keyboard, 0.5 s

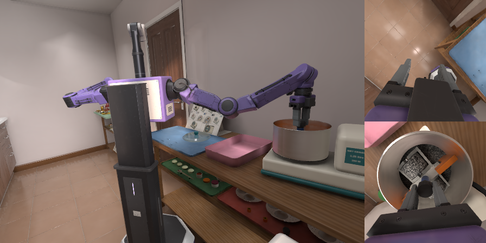R 516 220 798, 0 100 0, 96 0 30, 37. L -572 168 1592, 10 94 33, 96 0 -29, 72. Base. Camera 463, -2 22 98, 100 7 0

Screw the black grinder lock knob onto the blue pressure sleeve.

R> z13
